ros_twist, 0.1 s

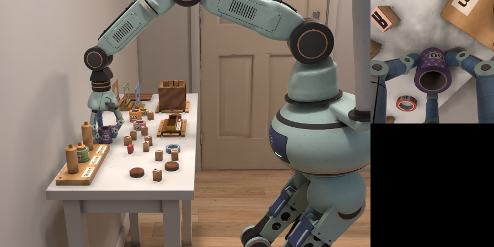R 578 -165 29, 0 0 -100, 99 -17 0, 41, tips 0 -27 147, 25 14 147, -25 14 147. Camera 489 1165 501, -12 -94 -32, -99 14 -2

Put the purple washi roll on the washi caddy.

twist: {linear: {x: -0.001, y: 0.000, z: 0.010}, angular: {x: 0.00, y: 0.00, z: 0.00}}
gripper: {position: 0.024}
thumb: {thumb_x: 0.000, thumb_y: 0.074, thumb_z: -0.035}
index: {index_x: -0.099, index_y: -0.059, index_z: -0.050}
middle: {middle_x: 0.099, middle_y: -0.059, middle_z: -0.050}
